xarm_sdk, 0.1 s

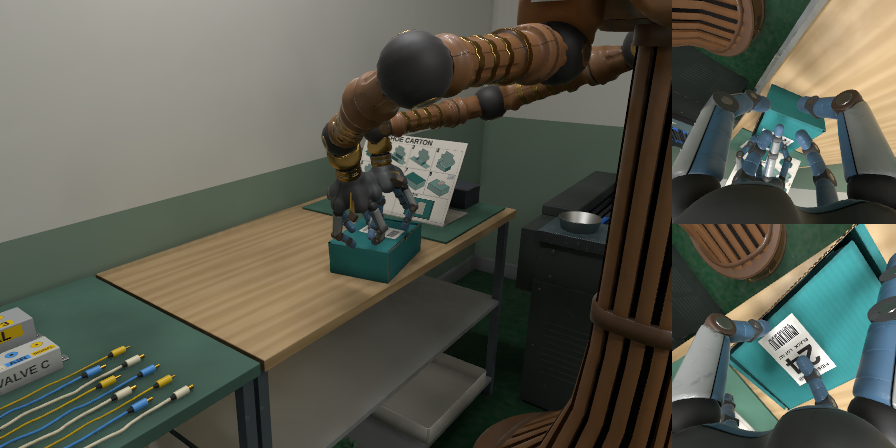R 548 203 110, -16 -7 -99, 91 38 -17, 63, tips 0 -40 179, 146 0 158, 0 43 177, -145 0 158. L 444 419 170, 13 -38 -92, 3 93 -38, 59, tips 0 40 179, 39 0 179, 0 -39 179, -39 0 179. Base. Camera -473 1322 642, 71 -63 -33, -67 -75 -1
right.set_servo_cartesian([548.4, 203.1, 110.2, -170.1, 0.0, 112.8])
right.set_gripper_position(276)
right.move_thumb(0.0, -40.4, 178.9)
right.move_index(145.9, 0.1, 157.7)
right.move_middle(-0.1, 42.5, 176.6)
right.move_ring(-145.2, 0.0, 158.0)
left.set_servo_cartesian([444.1, 419.1, 170.1, -157.6, 7.8, -178.6])
left.set_gripper_position(258)
left.move_thumb(0.0, 39.5, 178.6)
left.move_index(39.3, 0.2, 178.6)
left.move_middle(-0.4, -39.4, 179.0)
left.move_ring(-39.3, 0.3, 178.6)
base.move(0.0, 0.0, 0.0)

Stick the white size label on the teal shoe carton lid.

right.set_servo_cartesian([551.6, 203.8, 113.2, -170.8, -0.1, 112.8])
right.set_gripper_position(349)
right.move_thumb(0.0, -42.4, 178.9)
right.move_index(145.9, 0.1, 157.9)
right.move_middle(0.9, 57.5, 180.4)
right.move_ring(-145.6, 0.0, 157.6)
left.set_servo_cartesian([444.4, 419.4, 169.9, -157.6, 7.8, -178.6])
left.move_thumb(0.0, 38.9, 178.6)
left.move_index(39.4, 0.2, 178.5)
left.move_middle(-0.4, -38.6, 178.9)
left.move_ring(-39.1, 0.3, 178.6)
base.move(0.1, 0.1, 0.0)
